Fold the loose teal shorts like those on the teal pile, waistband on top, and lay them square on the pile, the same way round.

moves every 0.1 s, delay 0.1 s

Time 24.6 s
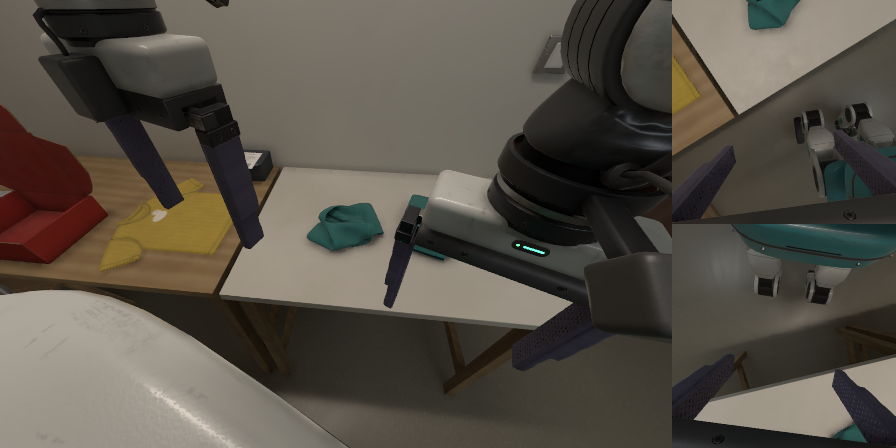C544 R532568272500600500412500548128e601511243 L462549296501600500588499452128e389495283 E529544

hold
B503500505
B511500517
B521501533
L500501502 B531501548
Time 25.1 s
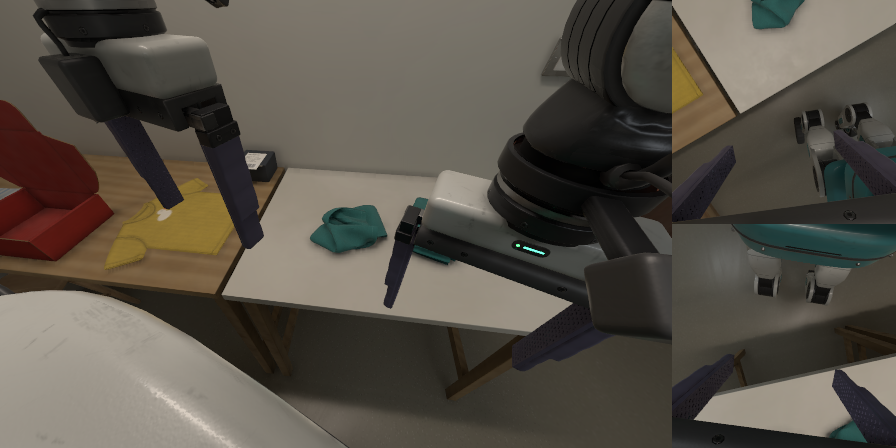C544 R532568272500600501412500548128e601511243 L462549296501600500588500452128e389495283 E529544

B539502559
R499500501 L499500500 B543502566
B544503568
B542503566
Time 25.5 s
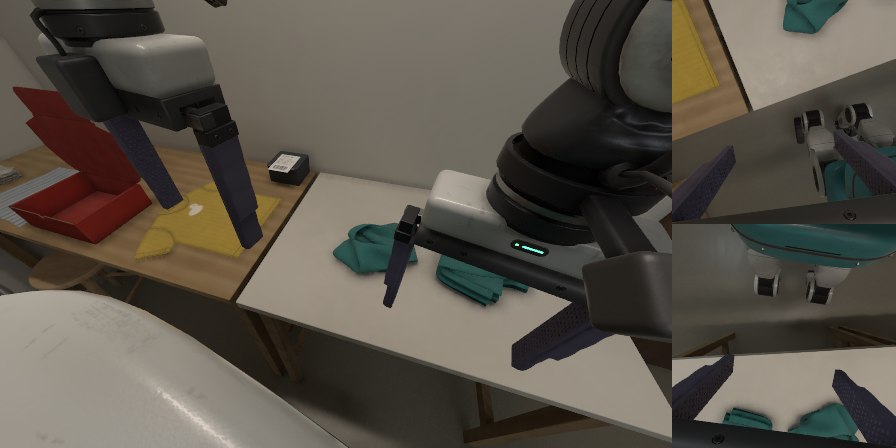C544 R532568272500600500412500548128e600511243 L462549296501600500588499452128e389496283 E529544

B538502559
L500500500 B530501548
B521501534
B511501517
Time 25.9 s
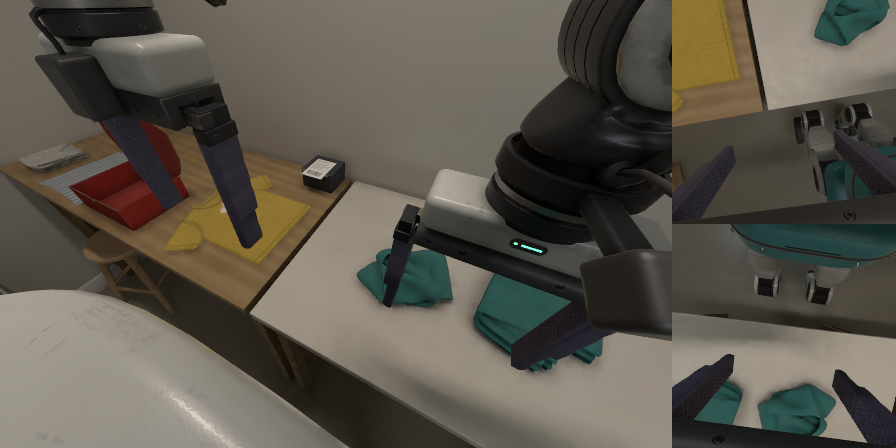C544 R532568272500600500412500548128e600511240 L462549296501600499588499452128e389496283 E529544

R500500499 L500500499
R501500499
hold
hold
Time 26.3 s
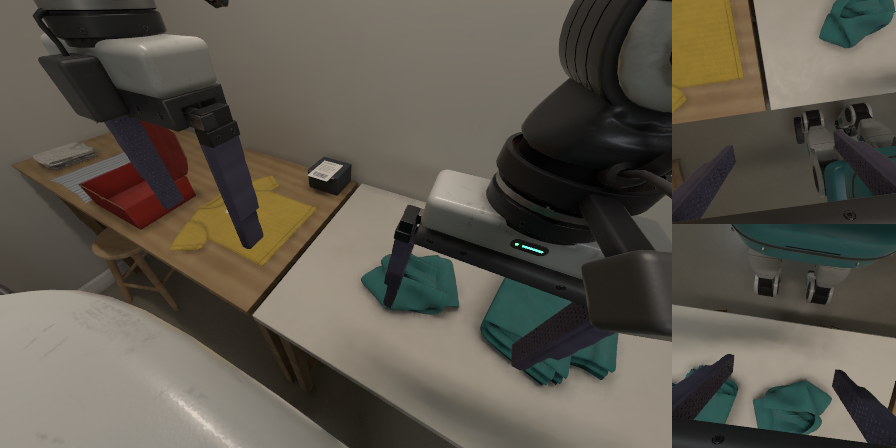C544 R532568273500600500412500548128e601511243 L462549296501600500588499452128e389495283 E529544

R500500500
hold
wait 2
E497501
E478508
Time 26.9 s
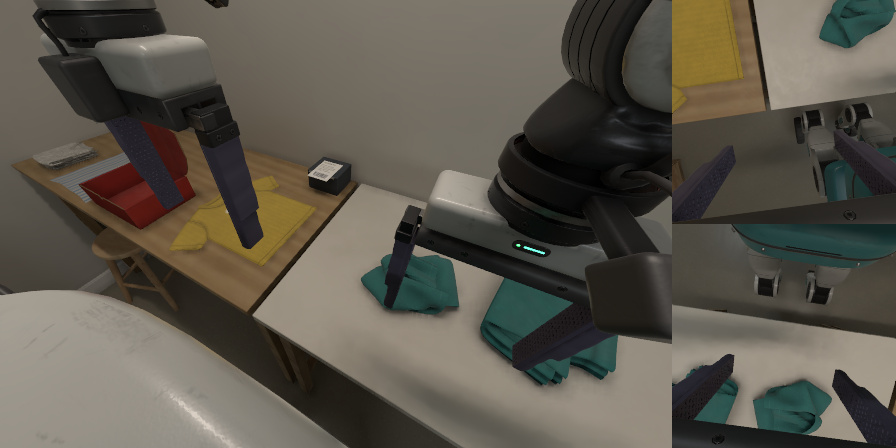C544 R532568272500600500412500548128e601511243 L462549296501600500588499452128e389495283 E529544

E448519
E419530
E404536
E411533
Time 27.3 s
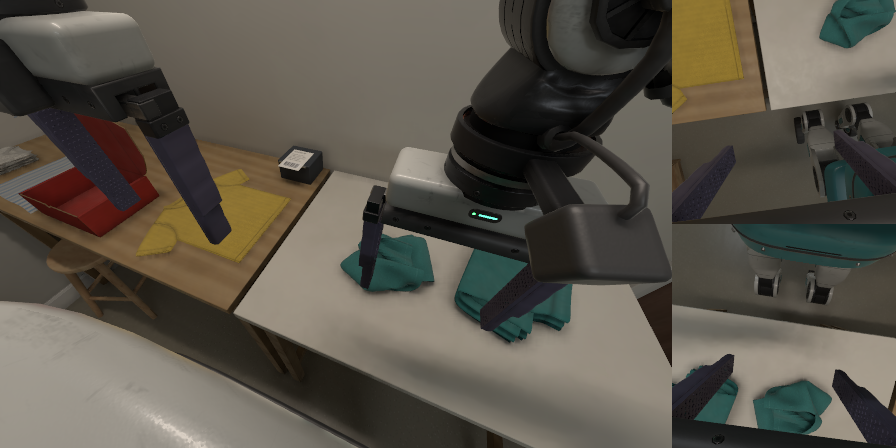C548 R524566278500600500405500532128e596510261 L450547289501600500595499468128e381494264 E519547

E438523
hold
hold
hold
